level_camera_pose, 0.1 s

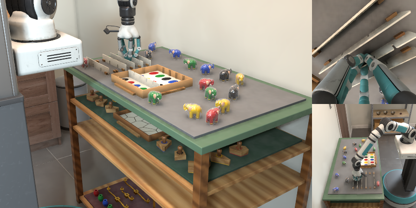R -127 481 1746, 0 100 0, 82 0 57, 14, tips 0 -10 149, 9 -2 151, 9 14 147, -9 14 147, -9 -2 151. Base. Camera 522, 0 38 92, 100 0 0
R468620686500600500582500557014t500500500i500500500m500500500r500500500l500500500 B500500500

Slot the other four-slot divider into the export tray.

R468615686500600500582500557000t500505495i491503493m497495497r503495497l509502493
